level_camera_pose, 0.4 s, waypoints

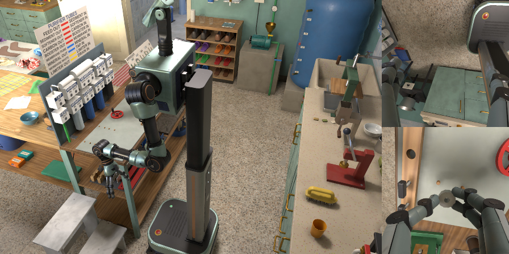R -377 1179 1799, 0 100 1, -100 0 5, 16, tips 0 -17 145, 12 18 147, -12 16 146. L -384 1216 1034, 29 92 -28, 38 16 91, 126, tips 0 75 145, 12 -74 147, -12 -74 147. Base. Camera 1293, -1 62 78, 100 1 0
R406795700500600501400500505016t500500500i500500500m500500500 L404804508529592472538516591126t500500500i500500500m500500500 B500500500

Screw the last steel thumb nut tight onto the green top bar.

R414774728500600500400500510001t500509497i500491497m500492497 L404804509
